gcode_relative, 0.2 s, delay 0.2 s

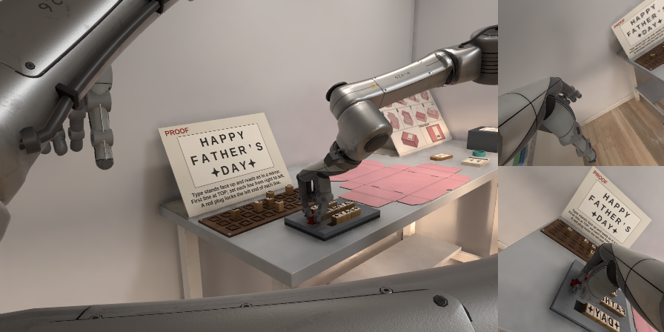R 647 -145 36, 4 0 -100, 99 -10 4, 0, tips 17 39 133, 17 63 135, 7 47 75, -11 44 66. L 584 336 280, 0 0 -100, -100 0 0, 104, tips 9 10 133, 25 -112 135, 6 -113 135, -11 -113 131. Base. Camera 142 495 364, 72 -65 -25, -68 -73 -5

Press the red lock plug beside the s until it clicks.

T1 G91 G1 X0.7 Y1.3 Z3.1 A0.0 B0.0 C0.0 S0.1
T1 M100 (thumb) -2.4 -20.3 9.7
T1 M100 (index) -4.7 20.7 11.0
T1 M100 (middle) 0.0 0.1 1.9
T1 M100 (ring) 0.0 -1.0 1.6
